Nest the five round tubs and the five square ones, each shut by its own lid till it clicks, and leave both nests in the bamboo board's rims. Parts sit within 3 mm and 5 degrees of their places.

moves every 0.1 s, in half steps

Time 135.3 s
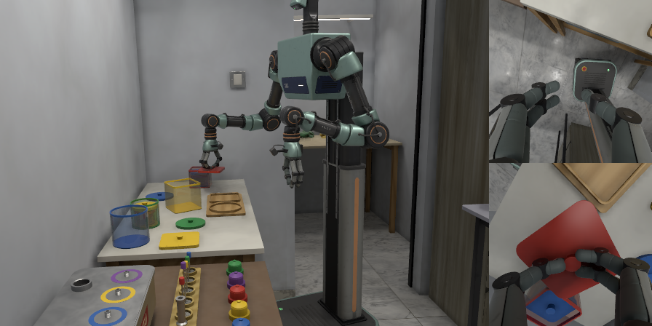C511 R451606753499600499434498425011t500486628i512514630m488513629e526551783 L536593613500600500467500594031t500524646i512477647m488477647e611555629

R428480575500486502500
R428488573500486502500
R431490570500486500500
R435490568500488500500
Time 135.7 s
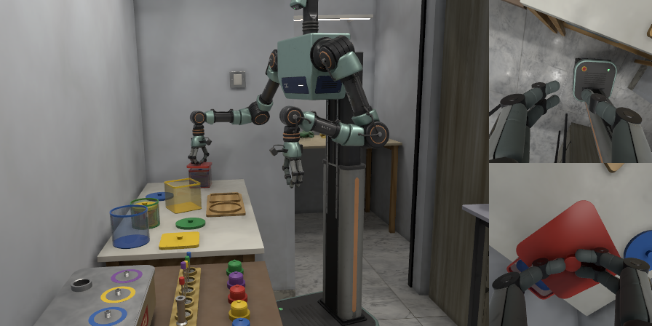C511 R435604769500600498442498419011t500486628i512514630m488513629e514543789 L536593613500600500467500594031t500524646i512477647m488477647e611555629

R449494552500490502500
R468496534500494502500t500514493i500484490
R486494518
hold
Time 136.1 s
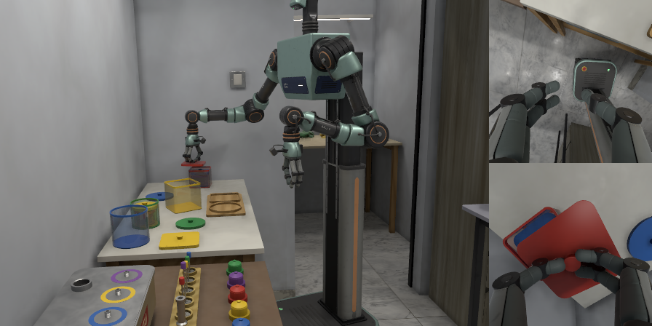C511 R428603776499600498445498416011t500485628i512514630m488513629e507540789 L536593613500600500467500594031t500524646i512477647m488477647e611555629

hold
hold
hold
hold
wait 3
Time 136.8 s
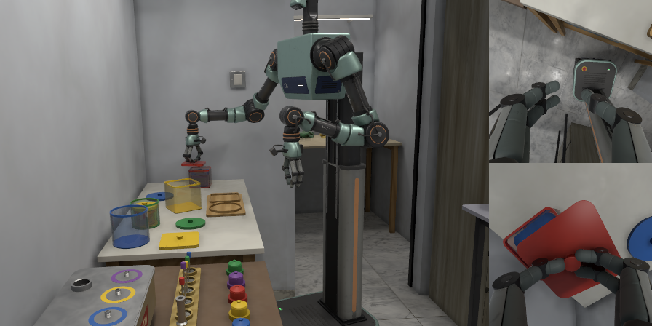C511 R428603775499600498445498417011t500485628i512514630m488513629e508540789 L536593613500600500467500594031t500524646i512477647m488477647e611555629

R512496513502498500500
R523496528
R529500539504500498500
R529510541
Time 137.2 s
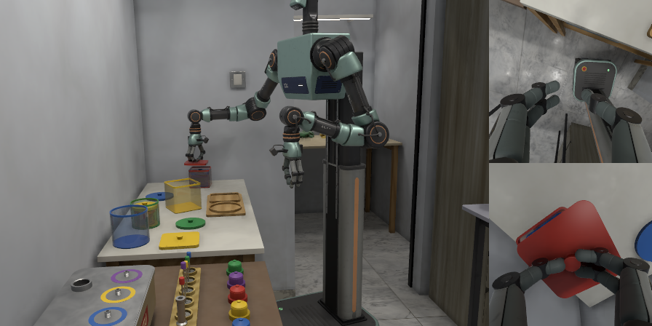C511 R432603781500600500446500416011t500485628i512514630m488513629e510538794 L536593613500600500467500594031t500524646i512477647m488477647e611555629

R521522528502500498500
R514530515
R504524504
R504520500
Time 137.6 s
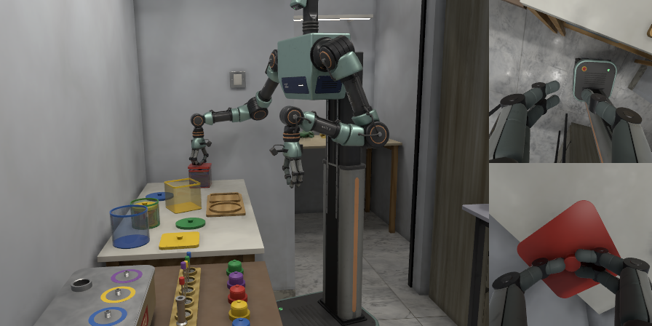C511 R435609785501600500446501416011t500485628i512514630m488513629e512538795 L536593613500600500467500594031t500524646i512477647m488477647e611555629

R502514498
R502512500
hold
hold
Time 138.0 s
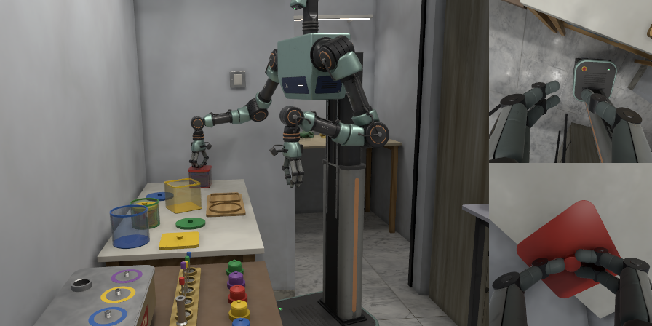C511 R435612785501600501446501416011t500485628i512514629m488512629e512539794 L536593613500600500467500594031t500524646i512477647m488477647e611555629

hold
R502506498
R502512498
R504518500
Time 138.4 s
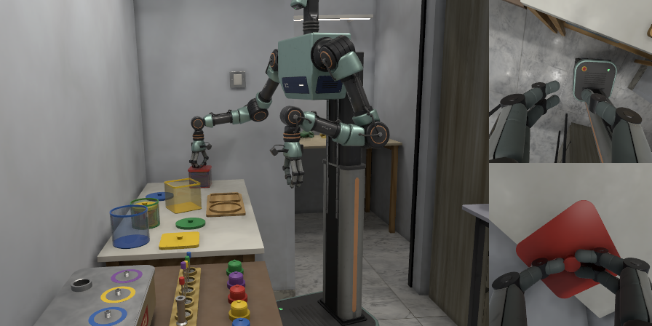C511 R435612785500600501446501416011t500485628i512514629m488512629e512539793 L536593613500600500467500594031t500524646i512477647m488477647e611555629

R504526500
R504532500t500516490i500486494
R504536502
R504534500
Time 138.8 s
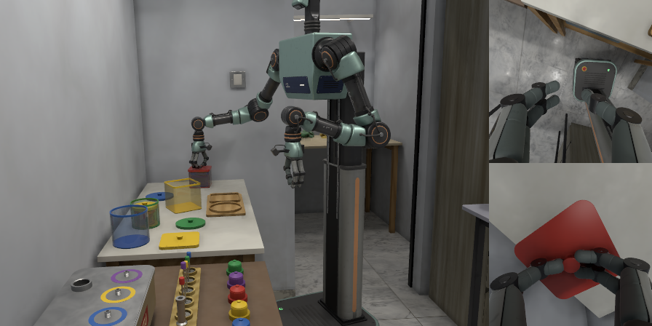C511 R435613785500600501446500416011t500484627i512513628m488512628e512540792 L537593613500600500467500594031t500524646i512477647m488477647e611555629

R504534502
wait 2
R504518502
R504502502
R504490502
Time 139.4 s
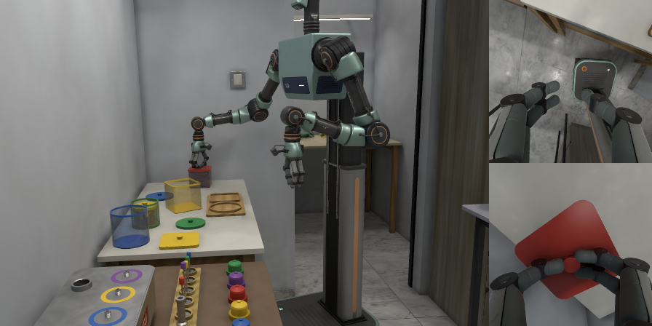C511 R435613785500600500446500416011t500485627i512513628m488512628e512539793 L537593613500600500467500594031t500524646i512477647m488477647e611555629

R502478502502496498500
R498460504502490500500i500486492
R495446509500484502500
R490438521498480502500
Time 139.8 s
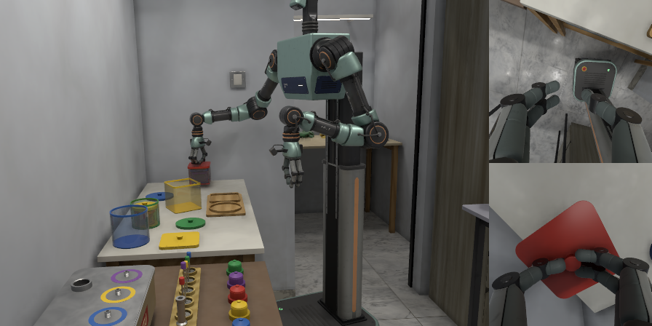C511 R434606786501600501452501413010t500486628i512514630m488513629e512536797 L536593613500600500467500594031t500524646i512477647m488477647e611555629

R483434528498478502500
R479434531498478500500
R480436532498478500500i500485491m500487492
R481438532500478502500
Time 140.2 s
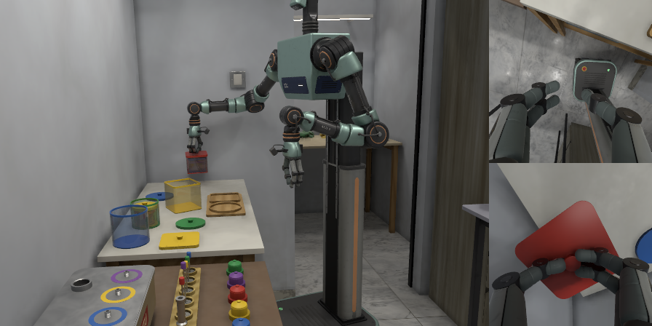C511 R429592793500600499467499406010t500486628i512514630m488513629e508527803 L536593613500600500467500594031t500524646i512477647m488477647e611555629

R481438530500478502500
R483440528498480500500
R485448526498482500500
R490460519500486502500
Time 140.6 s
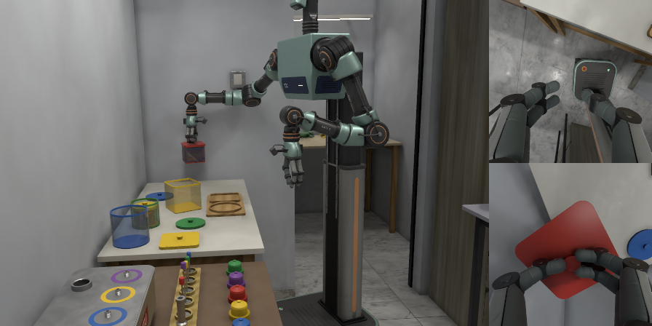C511 R425580800500600498482498402010t500486628i512514630m488513629e505520806 L536593613500600500467500594031t500524646i512477647m488477647e611555629

R493472511500490502500
R498484504
hold
hold
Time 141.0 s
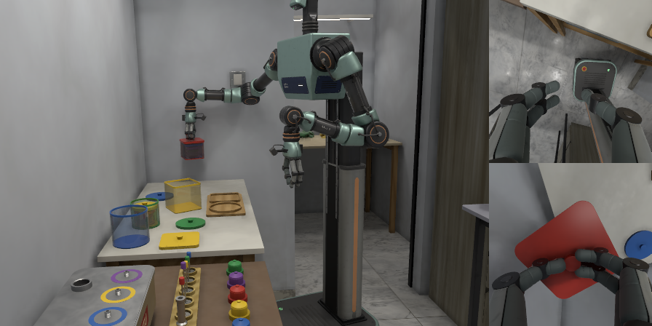C511 R424577801499600498487498401010t500486628i512514630m488513629e504519807 L536593613500600500467500594031t500524646i512477647m488477647e611555629

hold
hold
B500501500
B502507500
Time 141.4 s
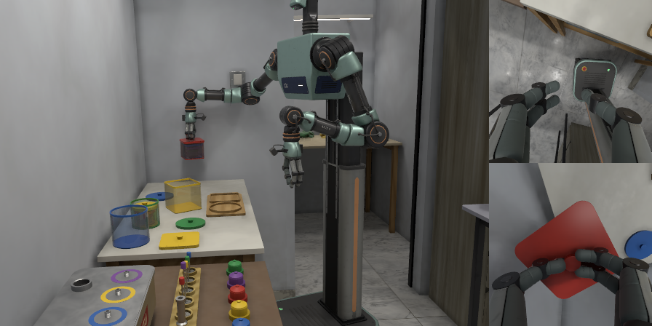C511 R424577801499600498487498401010t500486628i512514630m488513629e504519807 L536593613500600500467500594031t500524646i512477647m488477647e611555629

B505516500
B507527499
B510537499
Rt500514492i500485490 B512545499
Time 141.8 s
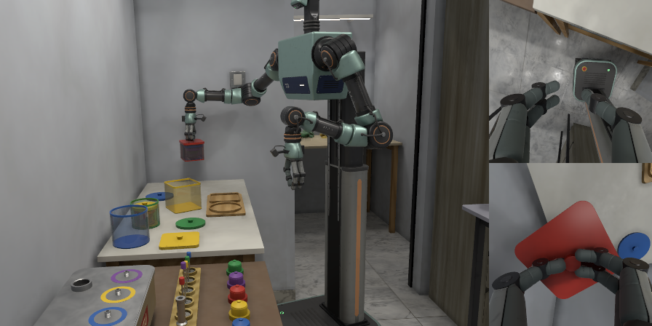C511 R425577791499600498486498401010t500486628i512514630m488513629e505519796 L536593603500600499467501594031t500524646i512477647m488477647e612555616

B514552499
B515557499
B517562499
B517562498
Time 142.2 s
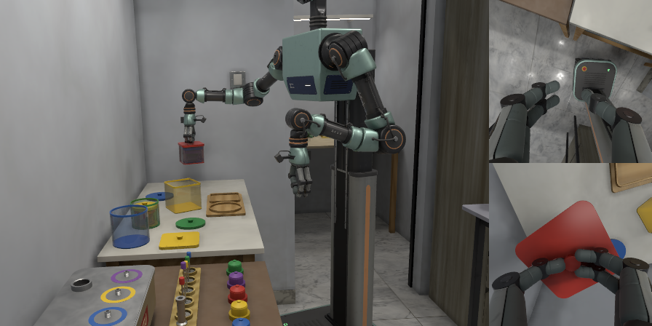C511 R427577765499600498486498401010t500486628i512514630m488512629e507519770 L538593576500600500467500595031t500524646i512477647m488477647e613555591

B517563498
B517564498
B516560499
B515556499
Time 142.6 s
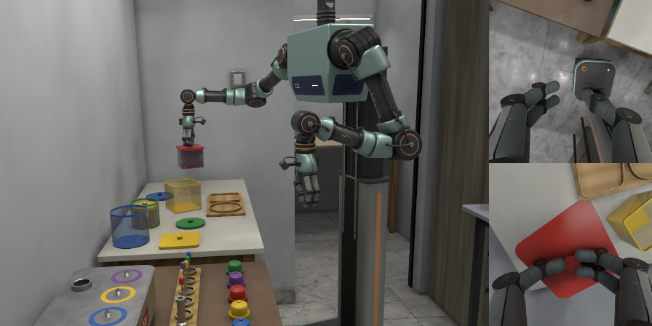C511 R430577737499600498486498401011t500486628i512514630m488512629e510519742 L540593548500600500468500595031t500524646i512477647m488477647e615555563

B513548499
B511541499
B509533499
B506522499
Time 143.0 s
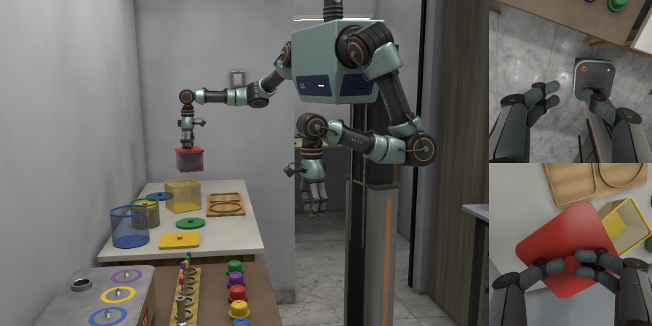C511 R431577718499600498485498401011t500486628i512514630m488512629e511519723 L541593528500600500468500595031t500524646i512477647m488477647e616555543

B503513500
hold
hold
hold
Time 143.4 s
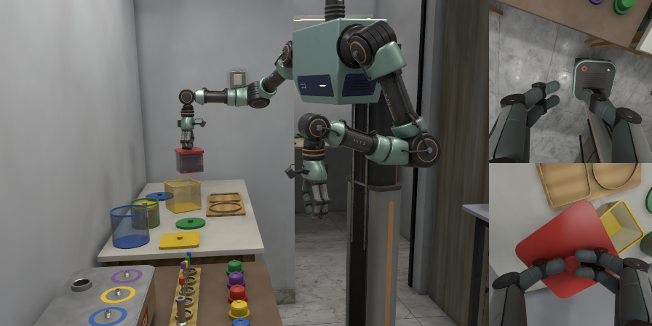C511 R432577715499600498485498401011t500486628i512514630m488512629e512518719 L541593525500600500468500595031t500524646i512477647m488477647e616555540

hold
hold
hold
hold
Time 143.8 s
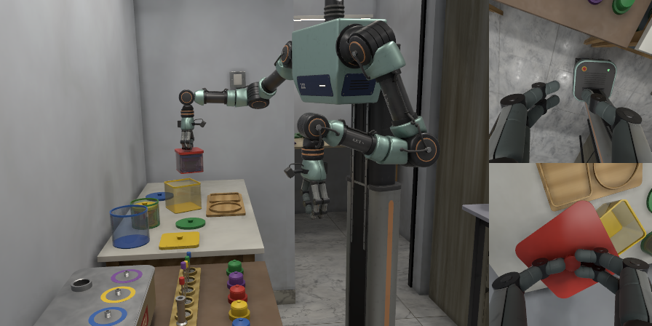C511 R431577715499600498485498401011t500486628i512514630m488512629e512519719 L541593525500600500468500595031t500524646i512477647m488477647e616555540

hold
hold
hold
hold
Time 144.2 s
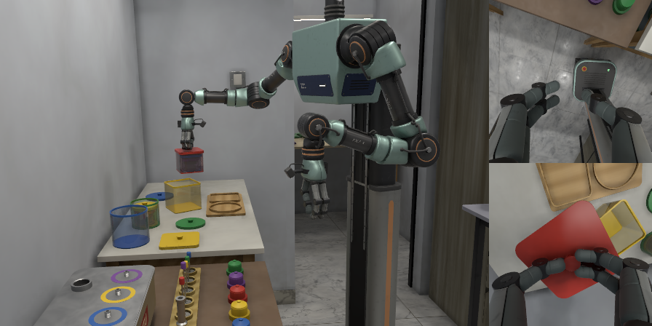C511 R431577715499600498485498401011t500486628i512513630m488512629e512519719 L541593526500600500468500595031t500524646i512477647m488477647e616555540

R492498501500492500500
R481500506500482500500
R477502509500478500500
R479502508500482502500
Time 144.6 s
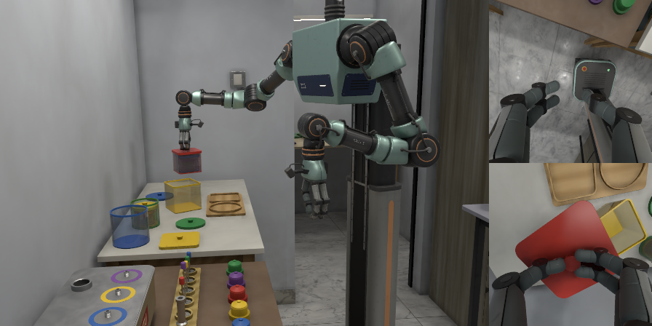C511 R428578717500600498496498400010t500486628i512513630m488512629e507521715 L541593525500600500468500595031t500524646i512477647m488477647e616555540

R488500503500488502500
hold
hold
hold
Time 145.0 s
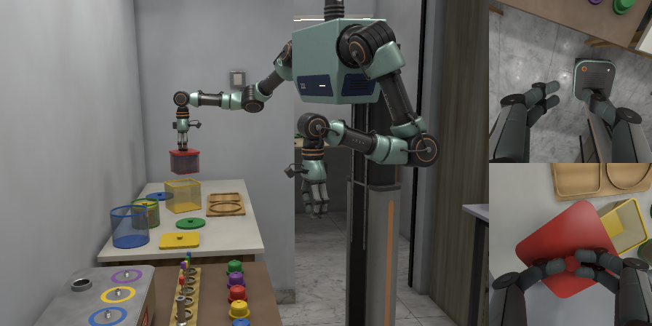C511 R426579717499600498501498400010t500486628i512513630m488512629e506522713 L541593525500600500468500595031t500524646i512477647m488477647e616555540

hold
hold
R503494488
R503492473
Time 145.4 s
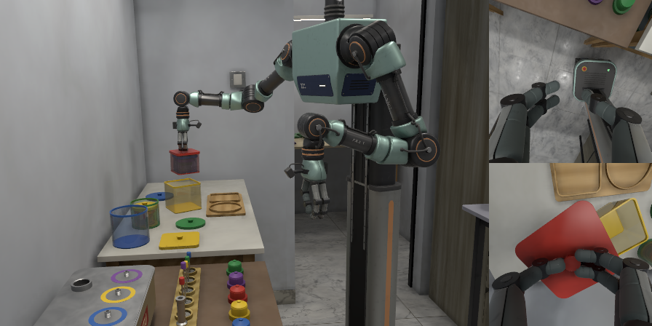C511 R426578717499600498501498400010t500486628i512513630m488512629e506522713 L541593525500600500468500595031t500524646i512477647m488477647e616555540

R503492455
R504490443500500498500
R504490431
R504490427
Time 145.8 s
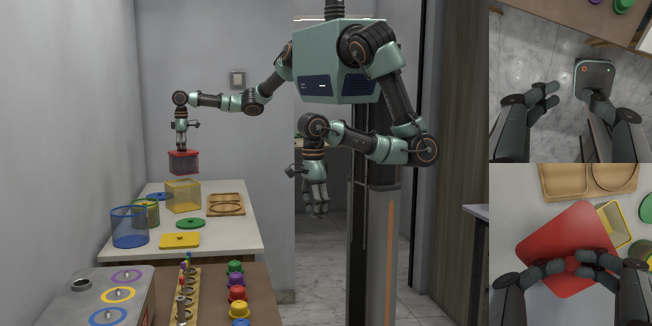C511 R426577705500600498501498400010t500486628i512513630m488512629e505526710 L541593525500600500468500595031t500524646i512477647m488477647e616555540

R504490425
R504490429498500498500
R503496439
R503506451
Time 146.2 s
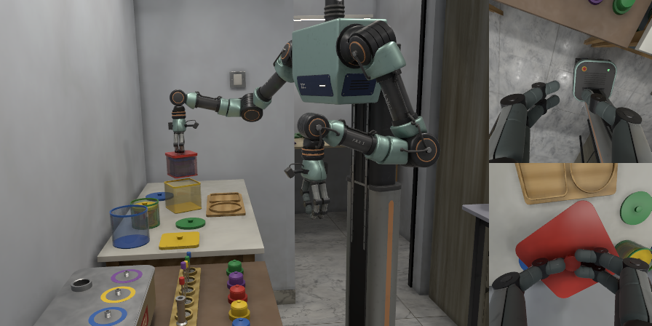C511 R426577690501600497501497400011t500485628i512513630m488512629e503531703 L541593525500600500468500595031t500524646i512477647m488477647e616555540

R504520467
R504532479
R503546492
R504554498i500484489
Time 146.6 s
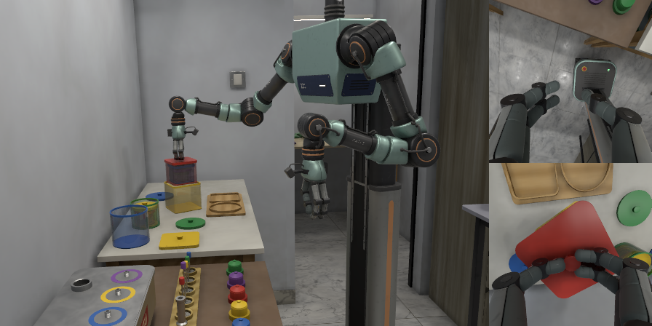C511 R426585685501600497501497400011t500485628i512513630m488512629e504536698 L541593525500600500468500595031t500524646i512477647m488477647e616555540

R504558500
R504558498
R502554500
R502552500
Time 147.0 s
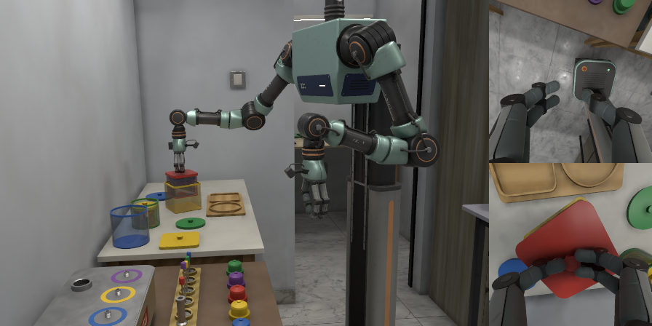C511 R426597685501600497501497400011t500485628i512513630m488512629e505539693 L541593525500600500468500595031t500524646i512477647m488477647e616555540

R502540498
R504532498
R502524500
R504522500
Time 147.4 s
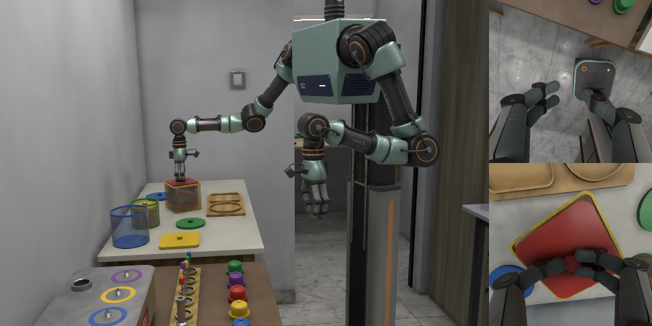C511 R426607685501600497501497400010t500485628i512513629m488512629e505541690 L541593525500600500468500595031t500524646i512477647m488477647e616555540

R502520500
R502518500
R502508498
R504500498
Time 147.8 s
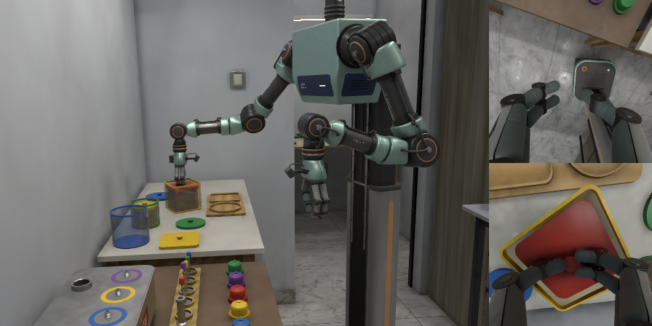C511 R426611685501600497501497400010t500485628i512513629m488512629e504542689 L541593525500600500468500595031t500524646i512477647m488477647e616555540

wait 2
Rt500508496i500492495m500493496
R504498500t500500501i500499500m500499500
R504496500t500499500i500501500m500501500
Rt500498500i500502500m500502500
R502494500t500497499i500503499m500503499
R502490500t500492500i500508500m500509500
